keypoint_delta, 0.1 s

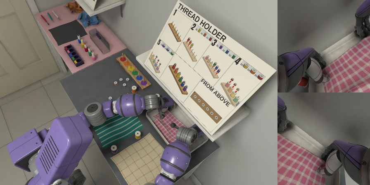R 292 1055 441, 4 100 3, 79 -6 60, 36, tips 15 21 125, 21 72 126, 4 72 126, -13 73 121. L 166 1057 592, 5 100 4, -79 6 -60, 37, tips 15 -21 124, 21 -72 126, 4 -73 125, -13 -73 122. Base. Camera 1081, 0 83 56, 100 0 0

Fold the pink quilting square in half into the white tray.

R500503500503499503496499498t500500500i500500500m500500499r500501500 L500502500503500502496501497t500499500i499500500m500501500r500499500 B500500500
